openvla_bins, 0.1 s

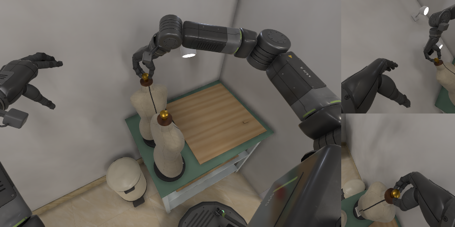R -98 -151 692, 0 58 82, -87 -40 28, 19, tips 13 29 124, 24 64 125, 6 63 125, -10 43 56, -22 42 51. L -316 -79 480, 12 4 99, -11 99 -3, 96, tips 15 12 123, 21 -106 124, 4 -106 125, -13 -107 122, -28 -104 102. Base. Camera 1640, -3 -60 -80

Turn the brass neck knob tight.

128 128 128 129 132 133 11 128 128 128 128 128 128 128 128 128 128 128 128 128 128 128 128 128 128 128 128 128 255 128 128 128 128 128 128 128 128 128 128 128 128 128 128 128 128 128 128
